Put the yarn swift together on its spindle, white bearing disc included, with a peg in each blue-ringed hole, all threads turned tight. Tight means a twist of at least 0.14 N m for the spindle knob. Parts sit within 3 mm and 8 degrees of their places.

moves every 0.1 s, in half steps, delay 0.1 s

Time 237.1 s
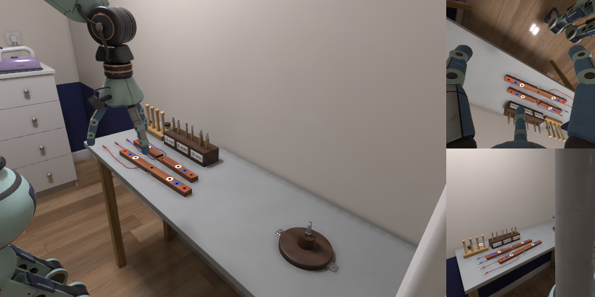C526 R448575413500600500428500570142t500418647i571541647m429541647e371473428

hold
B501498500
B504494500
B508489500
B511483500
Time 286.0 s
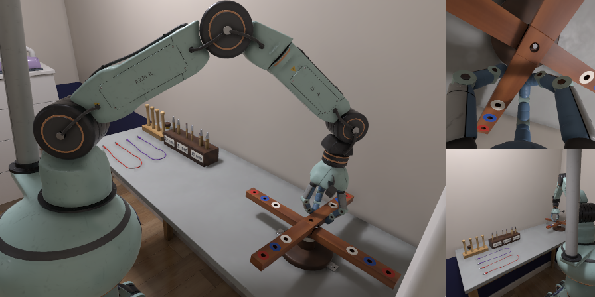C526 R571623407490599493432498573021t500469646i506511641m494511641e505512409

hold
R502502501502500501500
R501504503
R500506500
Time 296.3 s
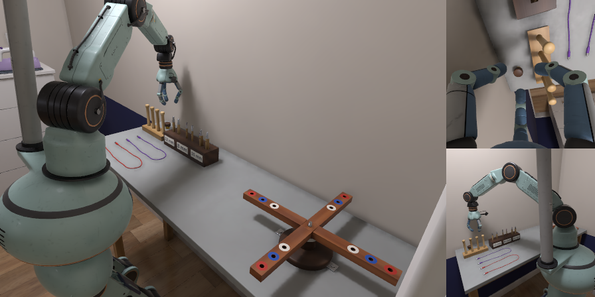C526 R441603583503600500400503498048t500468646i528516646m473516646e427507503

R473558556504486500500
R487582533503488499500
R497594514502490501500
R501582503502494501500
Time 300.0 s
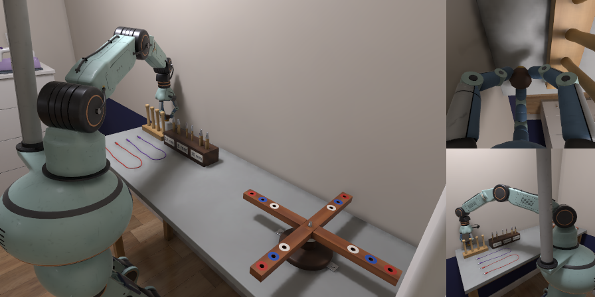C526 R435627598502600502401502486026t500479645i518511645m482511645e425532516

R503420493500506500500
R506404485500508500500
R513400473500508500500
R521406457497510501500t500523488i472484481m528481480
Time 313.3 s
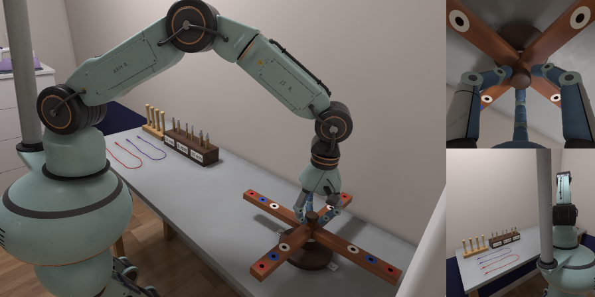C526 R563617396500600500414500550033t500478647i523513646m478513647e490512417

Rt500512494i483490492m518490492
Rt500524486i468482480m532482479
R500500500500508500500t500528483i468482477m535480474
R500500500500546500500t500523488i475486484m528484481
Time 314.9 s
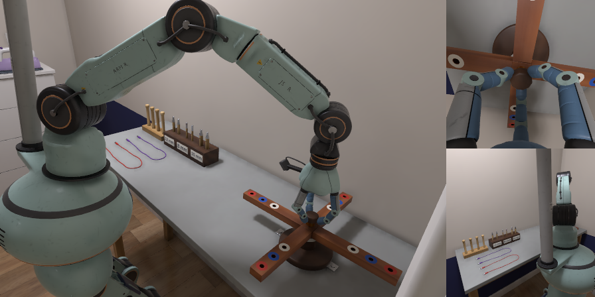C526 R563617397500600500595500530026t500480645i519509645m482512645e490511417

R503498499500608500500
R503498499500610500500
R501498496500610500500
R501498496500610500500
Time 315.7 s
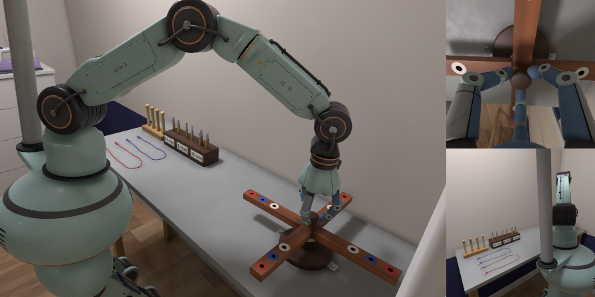C526 R563617397500600500512500401026t500480645i518509644m481511645e490512417

R499498497500608500500
R499498497500610500500
R499498497500610500500
R499498497500610500500i464483473m535475469
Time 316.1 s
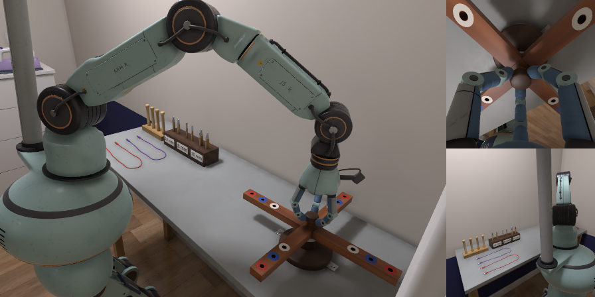C526 R563617397500600500435500424026t500480645i518509644m481511645e490512417

R499498497500608500500
R499498497500610500500
R498498499499604502500
R498498499500564500500
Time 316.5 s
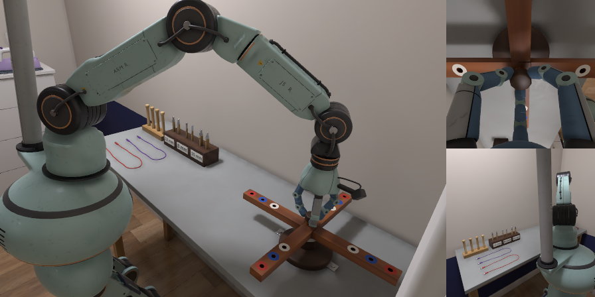C526 R563617396500600500400500494026t500480645i518510644m481510645e490512417

R498498499500522500500
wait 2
Rt500523487i472486482m529481479
Rt500508497i490495496m511492495
Rt500499500i501500500m499500500
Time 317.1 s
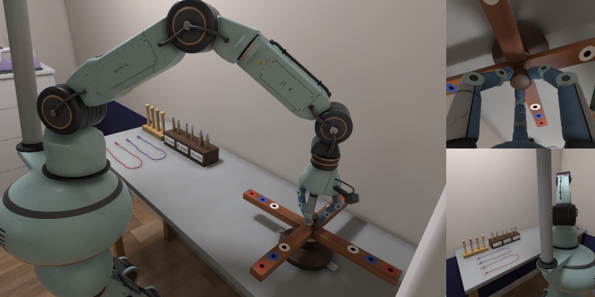C526 R563617396500600500400500504027t500479645i518510645m480510646e490512417

Rt500497500i502502500m498501500
R500500500i503502500m498502500
R500500500500492500500
R500500500500454500500t500499500i501500500
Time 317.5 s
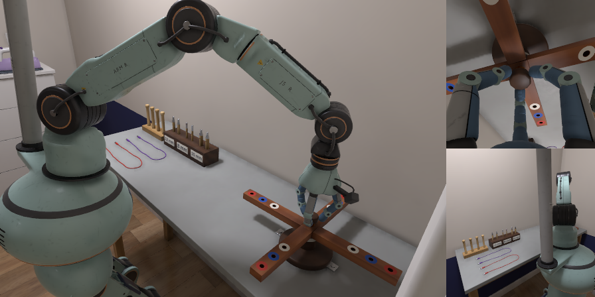C526 R563617396500600500400500501033t500476646i521511645m477512646e490512417

R500500500500412500500
R500500500500394500500i499500500
R500500500500392500500
R500500500501392498500
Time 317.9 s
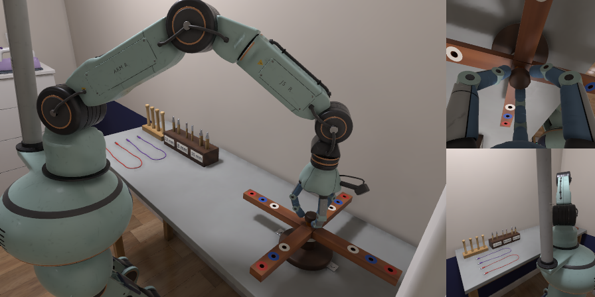C526 R563617396500600500425500434034t500475646i521511645m477512646e490512417

R500500500501390498500
R500500500500390500500
R500500500500390500500
R500500500500392500500
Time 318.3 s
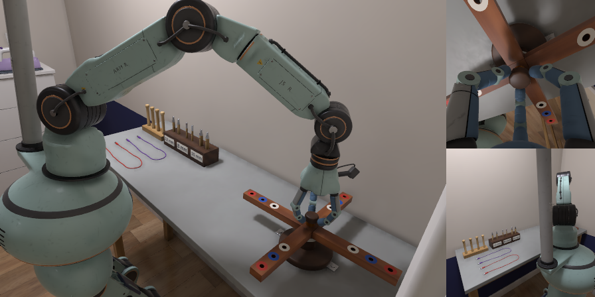C526 R563617396500600500498500400034t500475646i520512645m477512646e490511417

R500500500500392500500
R500500500500390500500
R500500500500392500500
R500500500500392500500
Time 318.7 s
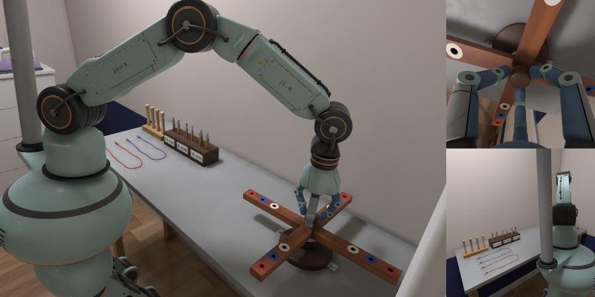C526 R563617396500600500572500430034t500475646i520512645m477512646e490511417

R500500500500390500500
R500500500500392500500
R500500500500392500500i500499499
R500500500500390500500
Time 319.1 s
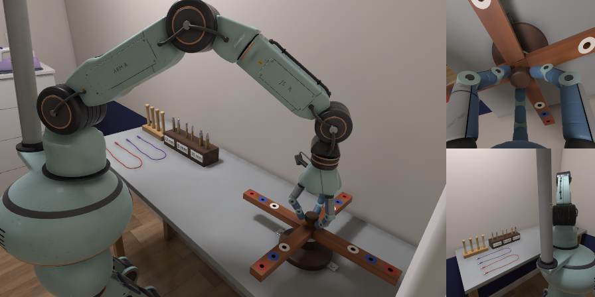C526 R563617396500600500600500506034t500475646i521512645m477512646e490512417

R500500500500392500500i500498499
R500500500500392500500
R500500500500390500500
R500500500500390500500
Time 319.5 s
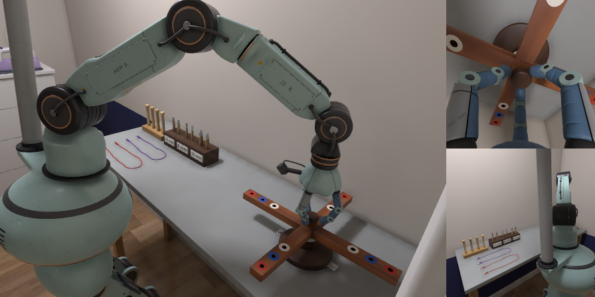C526 R563617396500600500563500577034t500475646i521511644m477512646e490512417

R500500500500392500500i499499500
R500500500500390500500i498499500
R500500500501390498500
R500500500501392498500
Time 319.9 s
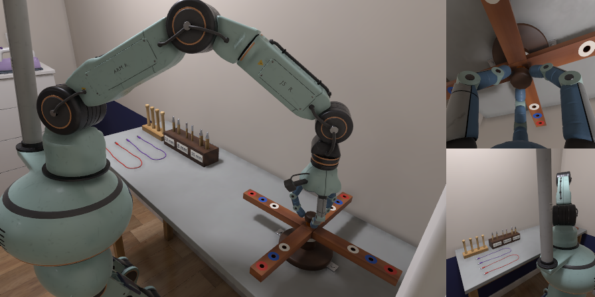C526 R563617397500600500496500600034t500475646i521511645m477512646e490512417

R501500498500392500500t500503501i503502502m504498501
R500500500500390500500i503503502
R500500500500398500500t500504500m504498500
R500500500500438500500t500505500m501500499
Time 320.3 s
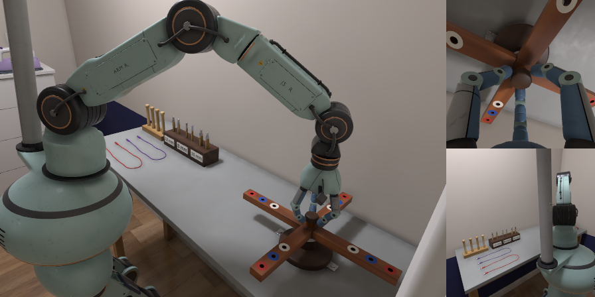C526 R563617396500600500419500558033t500477647i523513647m479511648e490512417

R498500499500478500500t500507497i491495496m511495495
R498500499t500519490i475485486m527486484
Rt500529481i464479473m539479470
Rt500531479i465479472m541478466
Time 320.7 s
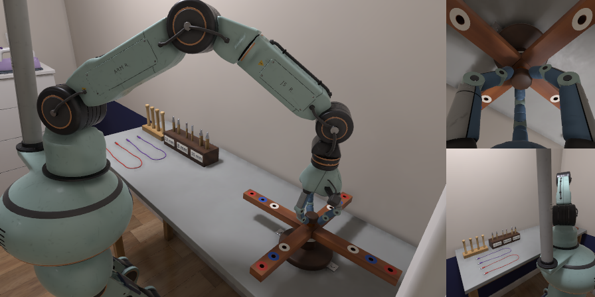C526 R563617396500600500413500550026t500480646i519511645m480510646e490512417

R498500499500510500500t500531480i465480473
R498498499500548500500
R498498499500588500500t500530481m540479467
R498500499500606500500
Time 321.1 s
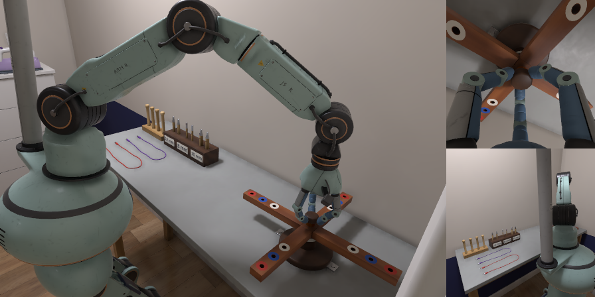C526 R563617396500600500427500569026t500481645i519511644m481510646e490512417

R497498501500612500500
R499498502499610502500
R499500502499610502500
R499498502500610500500
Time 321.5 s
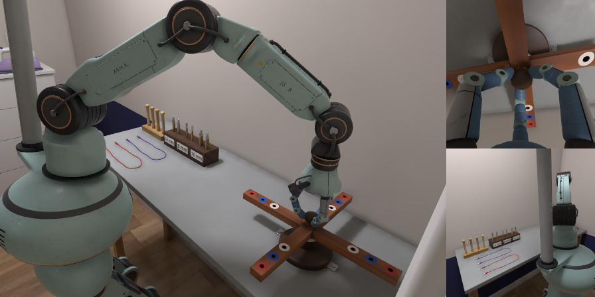C526 R563617396500600500502500600026t500481645i519510645m481510646e490512416

R500498500500608500500
R500500500499608502500
R502500501499610502500i463481472m539478467
R502498501500610500500
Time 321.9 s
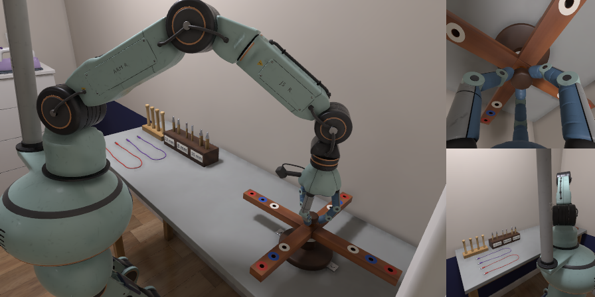C526 R563617396500600500581500559026t500481645i520510645m482510646e490512417

R502498501500610500500
R502500501500610500500
R502500501500610500500
R503500499500608500500i463483472
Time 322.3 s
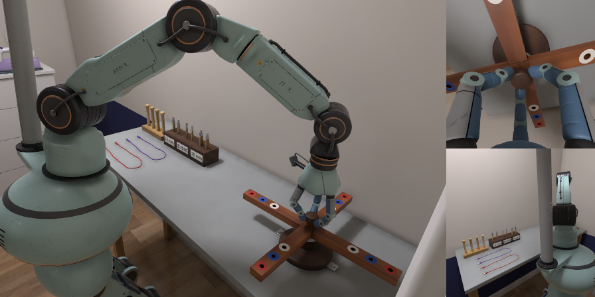C526 R563618397500600500598500480026t500481645i520510645m482510646e490512417

R503500499500610500500
R503498499500610500500
R503498497500608500500
R503500497500608500500
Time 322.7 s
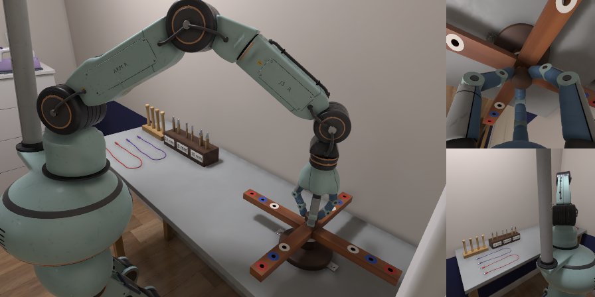C526 R563618397500600500560500420026t500481645i519510645m482510646e490511417

R503500497500608500500
R501498496500610500500
R501498496500610500500
R501500496500610500500
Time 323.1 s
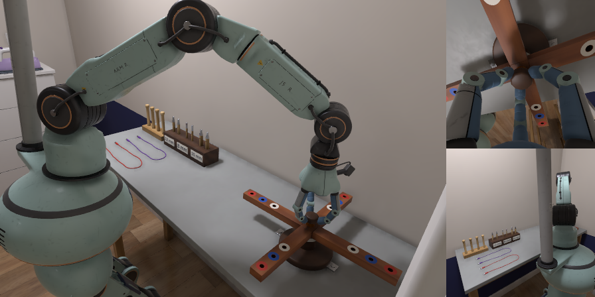C526 R563618397500600500472500404026t500481645i519510645m481510646e490512417

R500500496500610500500m538477467
R500498496500610500500
R500500496500610500500
R500500496500610500500
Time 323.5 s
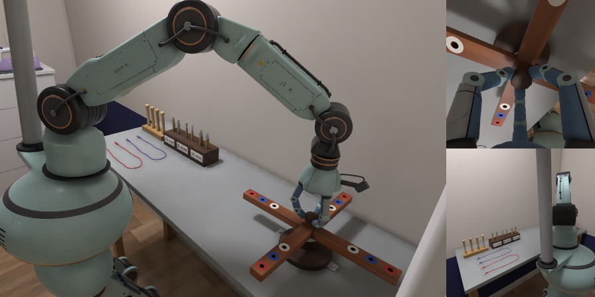C526 R563618397500600500410500456026t500481645i519511644m481509646e490512417

R497498497500604500500
R497498497500564500500
R499500497500522500500
hold
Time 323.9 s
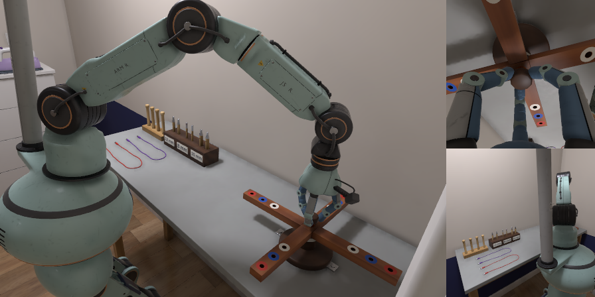C526 R563618397500600500400500504026t500481645i519511644m481509646e490512417

hold
Rt500524487i471486482m532482478
Rt500508496i489495495m512493494
Rt500499500i501500500m499500500
Rt500497500i502501500m498501500
R498500499t500497500i503502500m498502500
R498500499500492500500
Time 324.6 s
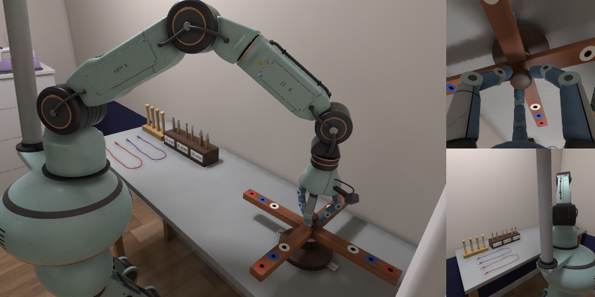C526 R563618396500600500400500504031t500477646i520512645m478510647e490512417

R500500500500452500500m499501500
R500500500500412500500i499499500
R500500500500394500500
R500500500500392500500
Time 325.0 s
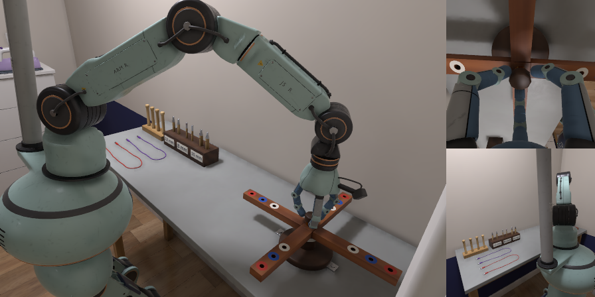C526 R563618396500600500413500451034t500476646i521512645m477511647e490512417

R500500500501392498500i499500500
R500500500501390498500
R500500500500392500500
R500500500500390500500
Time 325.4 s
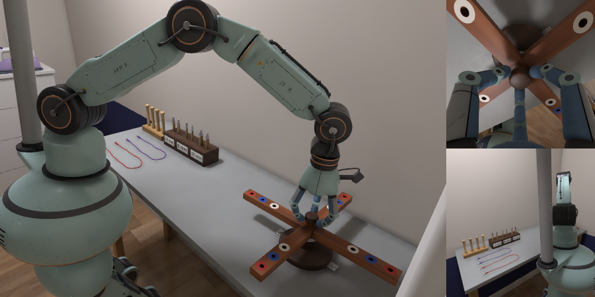C526 R563617396500600500467500406034t500476646i520512645m477511647e490512417

R500500500500390500500
R500500500500392500500
R500500500500390500500t500500499
R500500500500390500500
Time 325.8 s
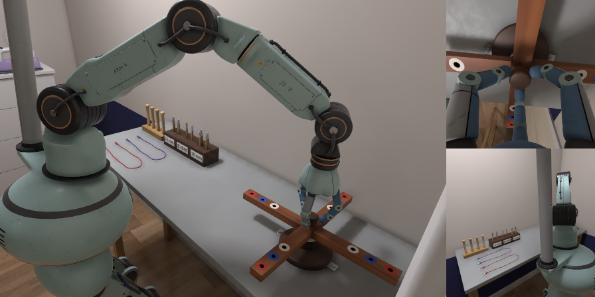C526 R563618396500600500556500417034t500476646i520512645m477511647e490512417

R500500500500390500500
R500500500500392500500
R500500500500392500500
R500500500500390500500
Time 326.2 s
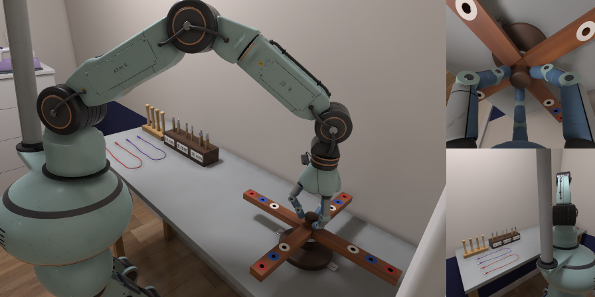C526 R563617396500600500599500485034t500475645i520513645m477511647e490512417

R500500500500390500500
R500500500500390500500i500499500
R500500500500392500500
R498500499500392500500
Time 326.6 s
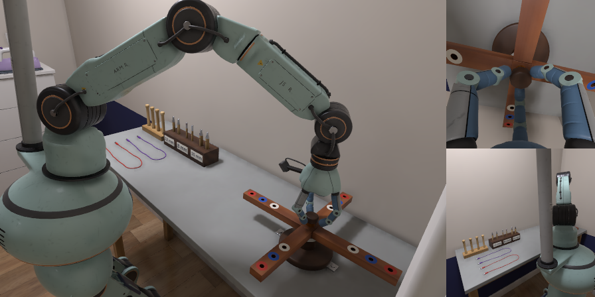C526 R563617397500600500578500563034t500475645i521512645m477511647e490512417

R498500499500392500500
R500500500500390500500
R500500500500390500500
R500500500500390500500
